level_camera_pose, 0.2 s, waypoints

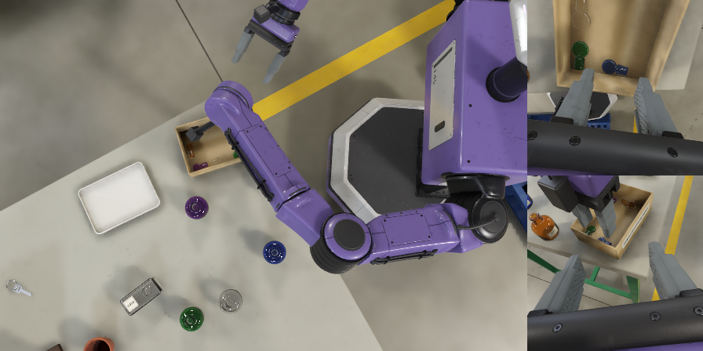R -29 1114 382, -46 57 -68, -83 0 56, 72. L -72 1190 261, 0 100 0, -30 0 96, 47. Camera 1265, -1 99 13, 100 1 0
R493779345454557432417500556072 L482798315500600500470500596047

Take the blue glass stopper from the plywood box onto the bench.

L481799315500600500472500596047
